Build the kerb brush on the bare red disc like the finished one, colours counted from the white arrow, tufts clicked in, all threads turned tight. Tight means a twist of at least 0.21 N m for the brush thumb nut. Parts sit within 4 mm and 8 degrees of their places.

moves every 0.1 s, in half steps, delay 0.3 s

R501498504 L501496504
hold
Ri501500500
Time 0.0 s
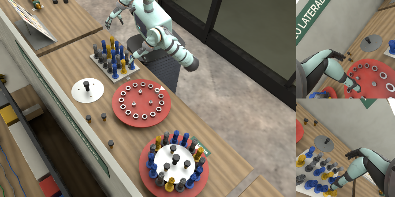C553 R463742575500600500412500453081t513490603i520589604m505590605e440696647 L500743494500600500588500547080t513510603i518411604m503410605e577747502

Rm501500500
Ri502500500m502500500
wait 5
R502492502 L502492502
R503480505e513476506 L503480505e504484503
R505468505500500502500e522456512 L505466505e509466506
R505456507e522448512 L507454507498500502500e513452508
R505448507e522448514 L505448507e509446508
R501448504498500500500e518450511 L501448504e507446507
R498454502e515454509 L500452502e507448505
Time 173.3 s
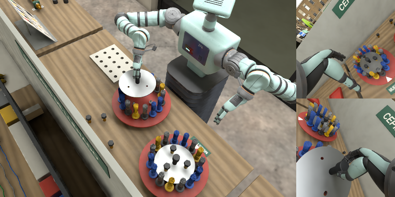C553 R504750479499600500477500403028t513519604i520560605m505560605e475726565 L591707389500600500578500563080t513510603i518411604m503410605e671702418

R503510505
hold
R502494502
hold
R502498502
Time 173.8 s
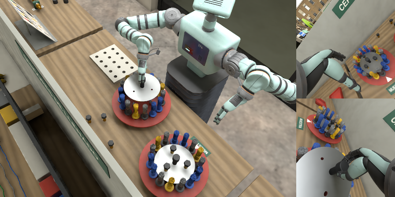C553 R508756478500600500481500402028t513519604i520560605m505560605e476731563 L591707389500600500578500563080t513510603i518411604m503410605e670702418

R502512502500500502500
R502530502501500504500
R502550502
R502562502500502502500
R501562504
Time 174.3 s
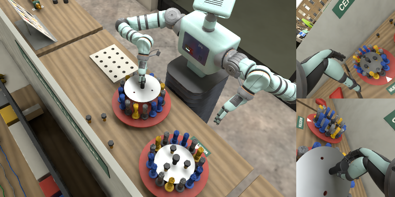C553 R508758477499600500482500402028t513519604i520560605m505560605e476732563 L591707389500600500578500563080t513510603i518411604m503410605e671702418

R501556504
R499540504
R501524504e511528506
R501508504e508518503
Re502504500
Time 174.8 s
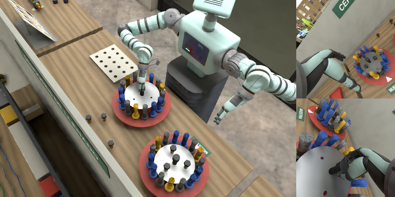C553 R508775477498600501481500402028t513519604i520560605m505560605e479744565 L591707389500600500578500563080t513510603i518411604m503410605e671702418

hold
hold
hold
Rt501526491m500487495
hold
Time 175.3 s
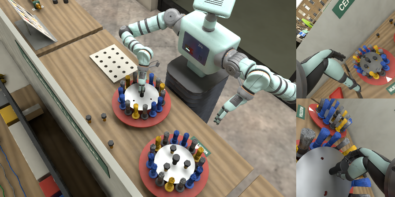C553 R508778478498600500481500402028t513519604i520560605m505560605e480748566 L591707389500600500578500563080t513510603i518411604m503410605e671702418

hold
R499496504
R500498502
R500500502
R501504504
